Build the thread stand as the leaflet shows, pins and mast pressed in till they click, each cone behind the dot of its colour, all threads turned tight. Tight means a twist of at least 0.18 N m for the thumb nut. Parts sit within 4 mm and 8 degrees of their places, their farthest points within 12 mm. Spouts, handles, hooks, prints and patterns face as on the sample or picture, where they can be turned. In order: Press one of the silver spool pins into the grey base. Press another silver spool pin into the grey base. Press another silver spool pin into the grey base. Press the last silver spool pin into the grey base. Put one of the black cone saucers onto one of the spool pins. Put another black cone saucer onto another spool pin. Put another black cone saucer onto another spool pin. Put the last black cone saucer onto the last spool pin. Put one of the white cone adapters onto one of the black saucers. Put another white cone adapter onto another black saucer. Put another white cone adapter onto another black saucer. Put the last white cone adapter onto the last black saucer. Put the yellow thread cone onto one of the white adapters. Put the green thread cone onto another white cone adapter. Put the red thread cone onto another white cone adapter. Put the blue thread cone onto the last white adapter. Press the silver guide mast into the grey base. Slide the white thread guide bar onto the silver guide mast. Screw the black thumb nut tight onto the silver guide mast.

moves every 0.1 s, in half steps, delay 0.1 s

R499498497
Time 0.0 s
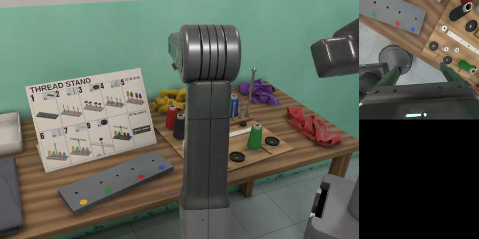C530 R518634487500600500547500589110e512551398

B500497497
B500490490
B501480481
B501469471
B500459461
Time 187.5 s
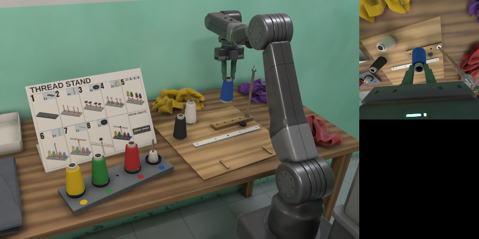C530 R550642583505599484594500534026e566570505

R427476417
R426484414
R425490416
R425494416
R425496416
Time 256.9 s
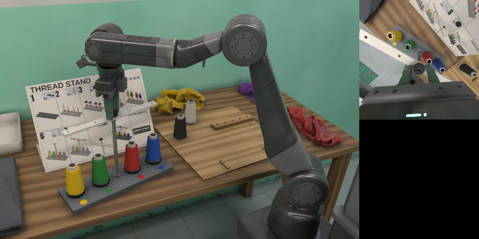C530 R452632483500600500511500599036e538561452

R503498499500394500500
R503498499500396500500
R503498499500396500500
R503500499500394500500
R503500499500394500500
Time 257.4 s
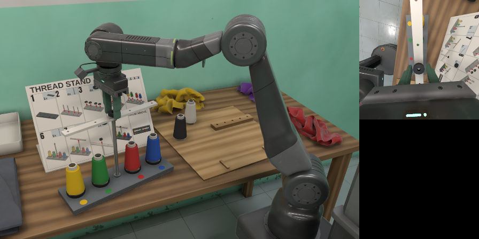C530 R452632484500600500424500565036e538561452

R503498499500394500500
R502498501500394500500
R502498501500394500500
R503498499500394500500
R503498499499394502500
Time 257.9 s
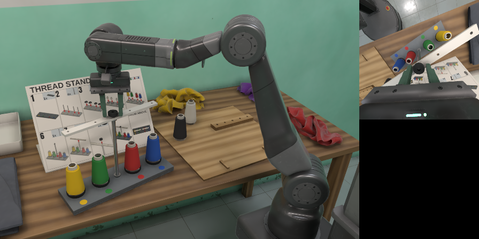C530 R452632484501600500404501473036e538561452

R503498499499394502500
R502498501500398500500
R503498499500430500500
R503500499500470500500
hold
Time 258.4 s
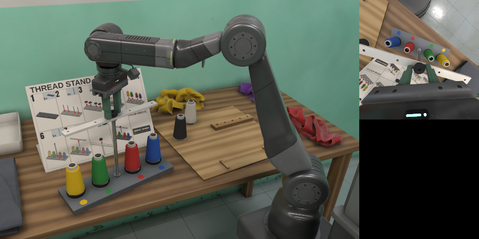C530 R452632484500600500459500409036e538561452

hold
R503498499500502500464
hold
hold
hold
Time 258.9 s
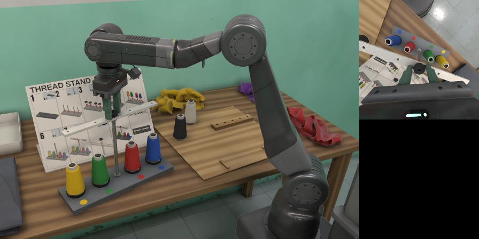C530 R452632483501600500461500408029e538561452

R502498501499502502500
R502498501499536502500
R502498501500580500500
R502498501500604500500
R502498501500608500500
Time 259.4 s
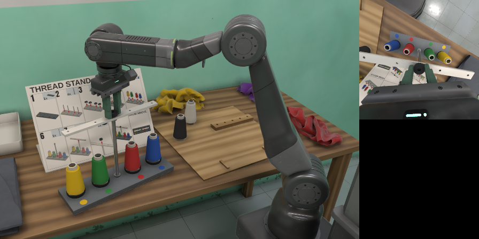C530 R452632484500600500437500422029e538561452

R502498501500608500500
R502498501502608501500
R502498501502610501500
R502498501500610500500
R502498501500610500500
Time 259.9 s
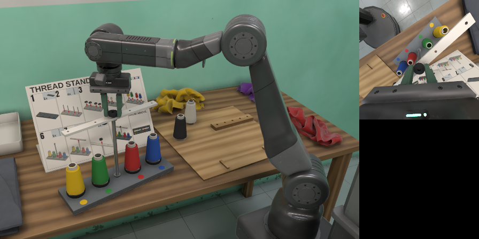C530 R452632484500600500401500511029e538561452

R502498501500608500500
R502498501500608500500
R502498501500610500500
R502496501500610500500
R502496501500610500500
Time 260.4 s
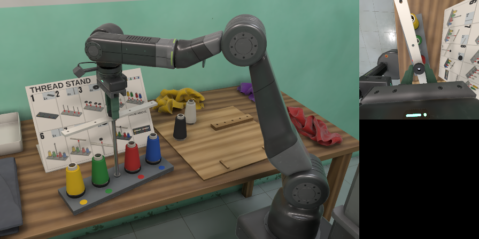C530 R452632483500600500456500590029e538561452

R502496501500608500500
R502496501500608500500
R502496501500610500500
R502496501500608500500
R502496501500588500500
